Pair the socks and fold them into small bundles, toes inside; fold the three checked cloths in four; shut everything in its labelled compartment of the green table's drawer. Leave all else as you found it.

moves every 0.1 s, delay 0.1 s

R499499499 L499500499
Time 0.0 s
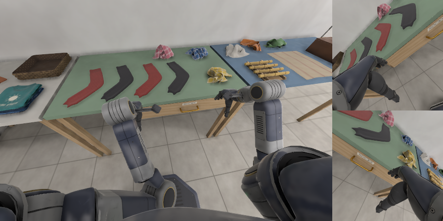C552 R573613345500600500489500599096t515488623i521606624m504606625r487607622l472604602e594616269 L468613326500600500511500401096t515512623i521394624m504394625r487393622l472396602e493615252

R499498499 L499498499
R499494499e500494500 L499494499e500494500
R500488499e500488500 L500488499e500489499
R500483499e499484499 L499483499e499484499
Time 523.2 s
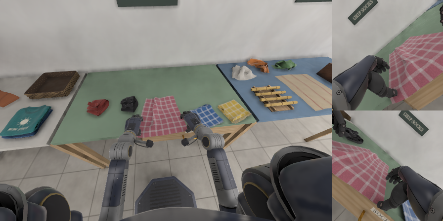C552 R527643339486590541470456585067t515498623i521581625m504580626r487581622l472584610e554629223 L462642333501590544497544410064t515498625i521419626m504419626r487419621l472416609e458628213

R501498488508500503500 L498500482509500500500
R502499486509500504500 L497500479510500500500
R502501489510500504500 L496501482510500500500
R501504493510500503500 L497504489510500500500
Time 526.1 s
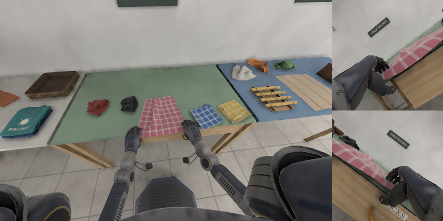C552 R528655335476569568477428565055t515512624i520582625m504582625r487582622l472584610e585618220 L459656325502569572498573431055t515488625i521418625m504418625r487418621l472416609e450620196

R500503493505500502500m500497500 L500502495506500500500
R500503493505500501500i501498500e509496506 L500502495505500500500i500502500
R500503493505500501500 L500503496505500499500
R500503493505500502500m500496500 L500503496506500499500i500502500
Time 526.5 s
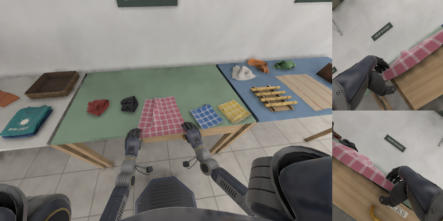C552 R528656332474563574479422559055t515512624i521582625m504582626r487582622l472584610e589616222 L459656323502562578498578438055t515488625i521418626m504418626r487418621l472416609e448620195

R500503493505500502500 L500503496505500500500
R499502495503500501500 L500502497503500500500
Rm501496499 Li501503499m501502499
hold
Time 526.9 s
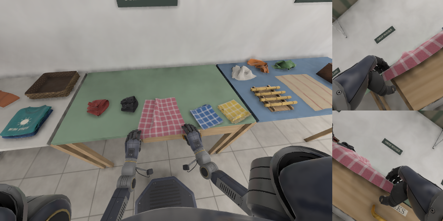C552 R528657330473557577481418554055t515512624i521582625m504582626r487582622l472584610e591615223 L459657322502557582499582443055t515488625i521418626m504418626r487418621l472416609e447620195

hold
Ri499498500 Lm500502500
Li499503500
Rm500497499
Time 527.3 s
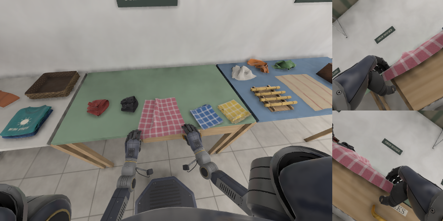C552 R528657330473557577481418554054t515512624i521581625m505581625r487582622l472584610e591615223 L460657322502557582499582443054t515488625i521419625m504418625r487418621l472416609e446620195

Ri500498500
Lm499502500
Rm499497499
R500501500501500500500 L499501500500500500500
R500503501504500501500 L499502502504500500500
R499503503506500502500m500497500 L499503503507500500500m500503500
R499504504507500503500 L499504504508500500500
R499504504508500503500i500498500 L499504504508500500500i500501501
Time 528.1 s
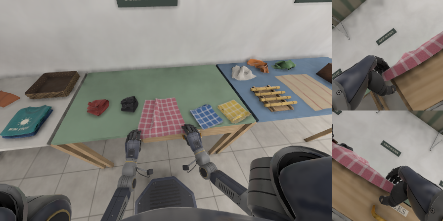C552 R528657331472552581483415549054t515512624i521581625m504580624r487582622l472584610e591616225 L459657323502552586499586448054t515488625i521420625m504419625r487418621l472416609e446621197

R499504504508500503500m500498501 L500504504507500500500
R498504503506500502500 L500504504506500500500m501501500
R499503502503500501500 L500503503504500500500m501501499
R499502501m500498500
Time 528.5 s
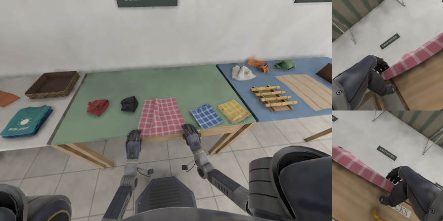C552 R528658332470541586486409539054t515512624i521581625m504581625r487582622l472584610e589619229 L459658324502541591499591459054t515488625i521419626m504419625r487418621l472416609e445624201

Li500502499
Rm501498500
hold
hold
Rm500498499
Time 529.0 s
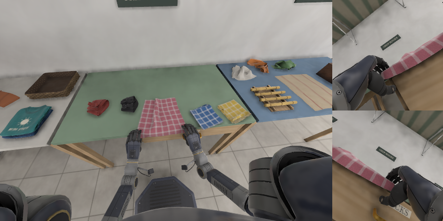C552 R528658333470540586487408538054t515512624i521581625m504581626r487582622l472584610e588620230 L459658324502540592499592460054t515488625i521419625m504419625r487418621l472416609e445625202

R499500501498500500500t500508500i500491500m500490499r500491500l500493500 L500500500498500500500t500492500i500509500m500508501r500508500l500508500
R499498501496500499500t500512500i500488500m500487500r500488500l500490500 L499498500496500500500t500488500i500512500m500511501r500512500l500511500
R500497501495500498500t500512500i500488500r500488499l500490499 L499496501495500500500t500489500i500512500m500512500r500512500l500511500
R500498501495499498500t500511500i500500499m500502500r500495499l500490499 L499497501494500500500t500489500i500498500m500499500r500511500l500511500
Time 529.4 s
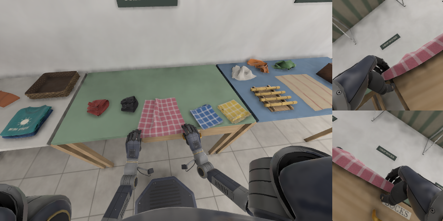C552 R527656333470543585486410541041t515520625i521576626m504576626r487573622l472576610e589619229 L459657325502542590498591458041t515479625i521424626m504424626r487427622l472425609e445624201

R500499501495500498500t500501499i500496499m500496498l500495500 L499499501494500500500t500497499i500503499m500503499r500503500l501503500
R500498501494500498500t500504499i500492499m500494499l500496500 L499498501494500500500t500494498i500506499m500505499l501502500
R500496501494500498500m500493499r500499500 L499497501494500500500i500508499r500502499
R500497500494500498500t500504499 L500497500493500500500
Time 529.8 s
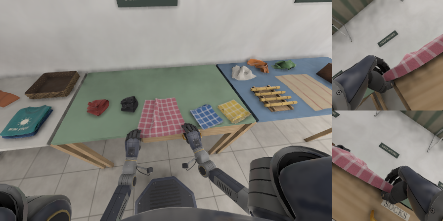C552 R528655333471550582484413547031t515527624i521572625m504573626r487570621l472568609e590618227 L459655325502550587498587450029t515472623i521428625m504428625r487431622l473431610e446623199

R499497500494500497500m500496499l500498500e502496495 L500497500493500500500l500501500
R499497500493500497500t500503499i499495499m500496499r500499500 L500496501493500500500t500498500i500504499m500503499
R499497500493500498500t500502500 L500496501493500500500t500497500i500505500l500501500
R499496500494500498500t500502500i500496499 L500496500494500500500t500496499m500503499l500501500
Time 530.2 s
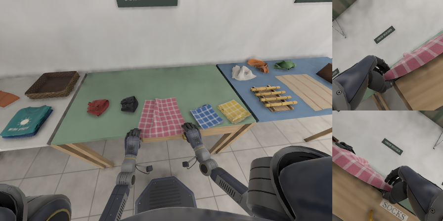C552 R527654333473559576481419556024t516530623i521569625m504570625r487569621l472566609e590616224 L459654325502559581498581441023t515469623i521431625m504431625r487433621l473432610e447621196

R499496500494500498500t500503500i500496500m500497500r500499500l501499500 L500496500494500500500i500504500l500502500
R500496500494500498500t500504499i500495499m500497500 L499496500494500500500t500498500m500502500l500502500
R499497500496500498500t500505499i500495499m500497500r500499500l500498500 L499497500495500500500t500498500i500504499m500502500l500502500
R499499500498500499500t500506499i500494499m500496500r500499500l500498500 Lt500497500i499504499m500502500
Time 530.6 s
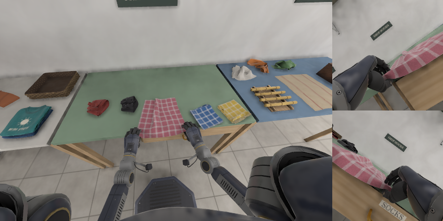C552 R527653333475566571478425562017t516533623i521565625m504566625r487568621l473565609e588616220 L459653325502566575498575434017t515466622i521435625m505433624r487433621l473434610e448620195

Rl500498500 Lt501495499i499504499m500503500l500502500
R500500500t500500501i500498500m500498500l500498500 L500500500t500499500i500502500
Ri500498500m500497499l500497500 Lt500501500l500502500
Rt500501500i500497500 Lt500501500
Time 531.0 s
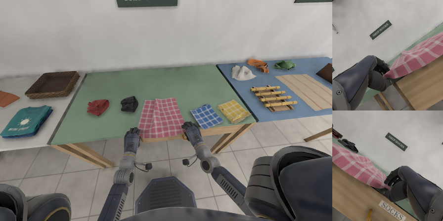C552 R527653333475567570478426563014t516535623i521563625m504565625r487567621l472562609e587616219 L459653325502567574498574433013t516464622i521437625m505436624r487433621l473437610e448620195

Rl500498500 Ll500502500
R500499499502500501500t500502499m500497499 L500499499502500500500
R500497499505500502500i500497499l500499500 L500497499506500500500
R500496498507500502500m500498500 L500495498508500500500t500499500i500502499
R500495498508500502500 L500495498508500500500t500498500
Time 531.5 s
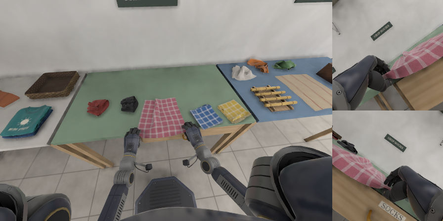C552 R527652333474564572479423561011t516535623i521560625m504562624r487567621l472560609e588615220 L459652325502564577498577436013t516464622i521437625m505436624r487433621l472438610e448620195

R499495497508500503500t499494502i500504501m500502501r500496500l500506500 L499495498507500499500t500499500i500501500
R499495497507500503500i500504501 L499495498507500499500t500498500m500501500
R499497498505500502500r500497500 L500497498505500500500t500500501
Rt500499500 L500499499t500499500
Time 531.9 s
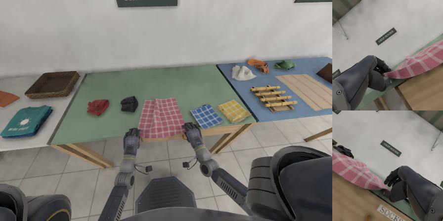C552 R527649332472555579482416552016t515531624i521562625m504563625r487565621l472564609e591615222 L459649324503555584499584446011t516463622i521439624m505437624r487433621l472439610e446620195

Lt500498499i500502500m500502500l500501500
Lt500499500i500501500
R500499500 Lt500501500m499500500
Lt499502501l500501500
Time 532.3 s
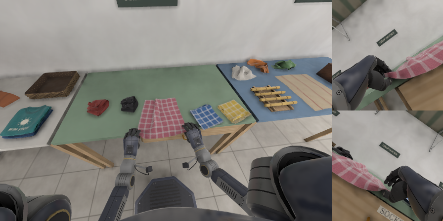C552 R527649332472553580483415550018t515530624i521563625m504563625r487564621l472566609e591615223 L459649324502553585498585447008t516462623i521440624m505439624r487433621l472439610e446620195

R500500499t500505500i500496500m500496500r500495500l500495500 L500500499t500499500i500501500m500501500
R500500498499500499500 L500500497499500500500t500497499
R500500497498500499500i500495500m500495500r500495500l500495500 L500500495t500495499i500502500
R501500496498500499500t500504500i500495500m500495500r500495500l500495500 L499500494498500500500t500495499i500503500m500502500l500501500
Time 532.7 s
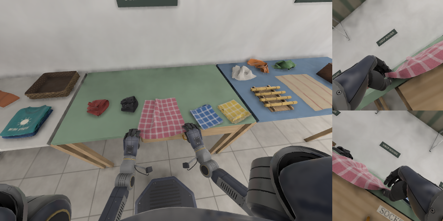C552 R527649332472554579482416551010t515534624i521560625m504560625r487559621l472561609e591615222 L459649323502554584498584446007t516461622i521441624m504439624r487433621l472440610e446620194

R501500497498500499500t500504500i500495500m500495500r500495500l500495500 L499500495498500500500t500495499i500503499
Rt500504500i500495500m500495500r500495500l501495500 L500500497t501495499i500503499m500503500r500501500l500502500
Rt500504500i500495500m500495500r500495500l501495500 Lt501495498i500504499
Rt500504500i500495500m500495500r500495500l500495500 Lt501494498m500503499l500502500
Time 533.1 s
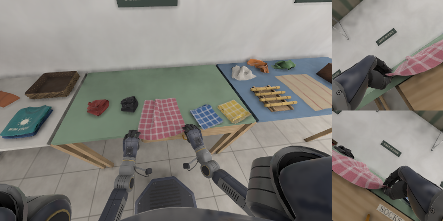C552 R527649331473556578481417553001t515538624i521555626m504554625r487553622l472555609e591614221 L459649322502556583498583444000t516457622i521443624m504442624r487433621l472442610e446618193

Rt500505500i500494499m500495500r500495500l500495500 Lt500492497i499506498m500503499r500501500
Rt500507499i500493498m500494499r500496500l500496500 Lt501491497i499506498
Rt500507498i500494498m500498499 Lt501490496i499507498m500503499r500501500l500501500
Rt501519493i498488496m500495497 Lt501489496r500502500
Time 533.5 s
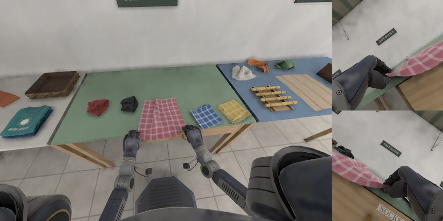C552 R527649331473556578481417553000t515538626i522553626m504551627r487547622l472549609e591614221 L459649322502556583498583444000t516456622i521443625m504443624r487434621l472443610e446618193

Rt503531486i497482492m501492495 Lt501488495i500509497m500504499l500501500
Rt504536482i497478490m501490494 Lt501486494i500510496m500505498
R500500499 Lt502485493r500502500l500501500
Lt502485493i499511496
Rm501490495 Lt502485493i499512496m500502500r501502500l500501500
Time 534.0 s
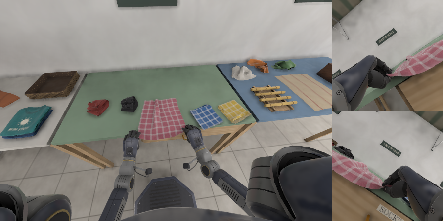C552 R527649331473556578481417553000t514542624i523552626m504550626r487547622l472549609e591614221 L459649322502556583498583444000t516455621i521443625m504447623r487436621l472444610e446618193

Lt502484492i499513495r501502499
Lt503483492i499514495m501503500r500502499l501501500
Lt503483492i498514494m501503499
Lt503483491i498515494m500503498l500501500
Lt503482490i498516493m500503498r500501500l500502500
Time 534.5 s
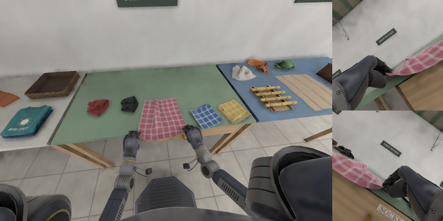C552 R527649331473556578481417553000t514542624i523552626m506551626r487547622l472549609e591614221 L459649322502556583498583444000t515451620i522444625m505449623r488439620l473446610e446618193

Lt504481490i499517493m500504498
Lt504481490
Lr500501500
Lt503481490i497517493
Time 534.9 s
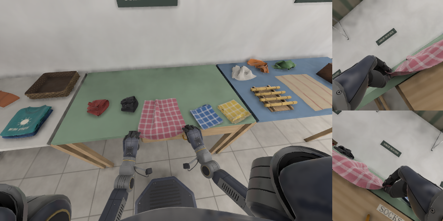C552 R527649331473556578481417553000t514542624i523552626m506551626r487547622l472549609e591614221 L459649322502556583498583444000t516450620i523444625m504449623r488440620l473448610e446618193

hold
Lr500501500
Li498518492m501504498
hold
Lr500501500
Li494516493l500501500
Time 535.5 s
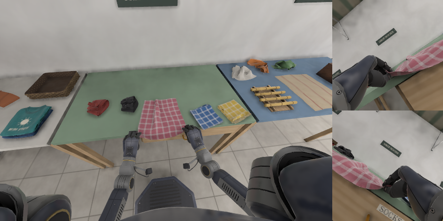C552 R527649331473556578481417553000t513542624i523552626m506551626r487547622l472549609e591614221 L459649322502556583498583444000t516449620i526445625m505449623r488442620l473448610e446618193

hold
Lr500501500
hold
Lm500505498
Lr500501500
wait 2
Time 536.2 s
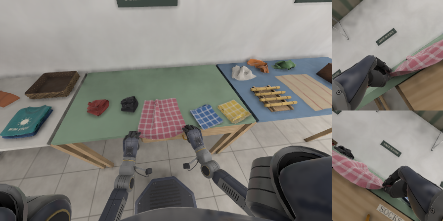C552 R527649331473556578481417553000t513542624i523552626m506551626r487547622l472549609e591614221 L459649322502556583498583444000t514449620i522445625m504449623r488444620l472449610e446618193

Lt504481490r500501500
hold
hold
Lt504481489i497518492r500501500
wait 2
Lr500501500
